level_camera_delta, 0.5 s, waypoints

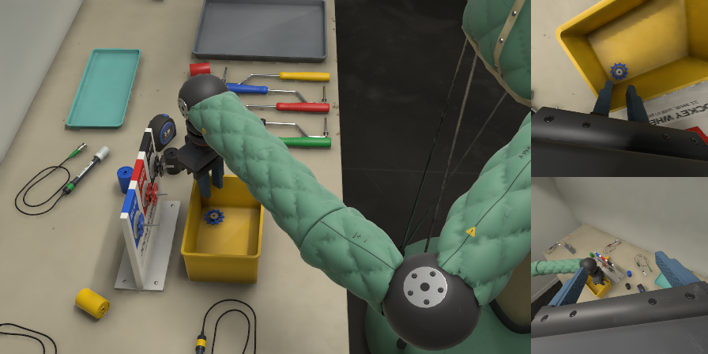R -80 394 1161, -62 40 -68, -73 3 68, 110. L -101 865 826, 0 100 -1, -64 -1 -77, 23. Camera 1762, 0 71 70, 100 0 0

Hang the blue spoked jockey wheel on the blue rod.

R500500500500500500500 L500576499500500500500
